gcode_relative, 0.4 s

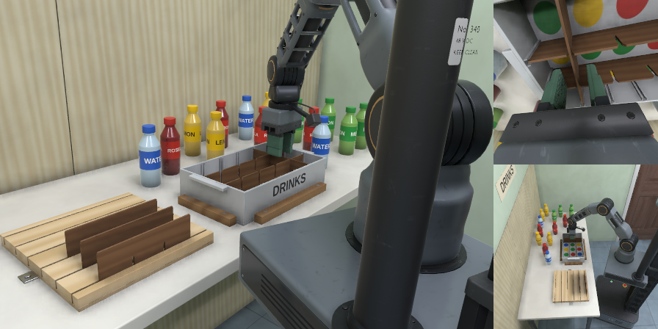R 538 -101 86, 1 0 -100, -37 93 0, 32. Base. Camera -290 445 388, 83 -45 -33, -47 -88 4

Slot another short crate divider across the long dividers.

G91 G1 X-21.9 Y58.6 Z15.2 A-0.1 B-0.1 C12.6 S32.4
